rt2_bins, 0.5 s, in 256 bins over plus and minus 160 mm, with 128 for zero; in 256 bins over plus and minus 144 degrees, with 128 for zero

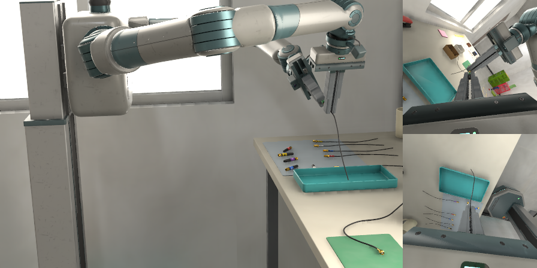R 660 -368 211, -3 30 -95, -99 -13 -1, 3. L 653 -311 221, 12 -95 -30, -47 -32 83, 7. Camera 232 -1939 563, 6 97 -25, 100 -7 -3

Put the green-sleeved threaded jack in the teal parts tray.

0 128 128 128 128 128 128 255 129 128 128 128 128 128 219
